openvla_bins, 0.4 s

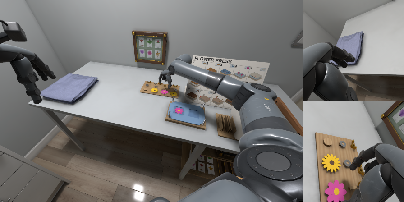R 97 -118 804, 1 73 68, -59 -54 59, 42, tips 17 7 124, 27 86 125, 6 44 74, -13 40 66. L -317 -44 333, 0 73 69, 37 64 -67, 96, tips 17 13 122, 29 -106 123, 6 -107 125, -18 -107 121. Base. Head -22 43. Camera 552, 0 -73 -69

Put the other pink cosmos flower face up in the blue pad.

128 133 135 129 129 130 111 128 128 128 128 128 128 128 128 128 128 128 128 128 128 128 128 128 128 255 128 128 128 128 128 128 128 128 128 128 128 128 128 128 128 128 128
